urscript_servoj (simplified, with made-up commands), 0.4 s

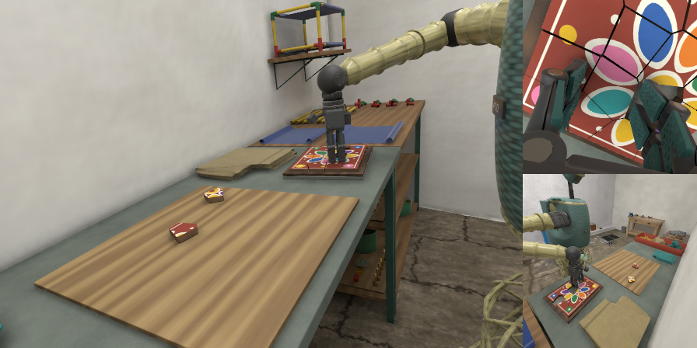R joints 115 82 53 128 85 78 31, 529 -421 51, 1 0 -100, 25 -97 0, 59. Torso joints 610. Base. Camera 328 579 344, 41 -86 -31, -91 -38 -13
servoj([2.0068, 1.4254, 0.9296, 2.2370, 1.4848, 1.3651, 0.5434])
rq_move(121)
set_torso([0.610])
set_base([0.000, 0.000, 0.0000])

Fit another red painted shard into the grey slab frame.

servoj([1.9752, 1.3240, 0.9972, 2.2022, 1.5405, 1.3675, 0.5139])
rq_move(89)
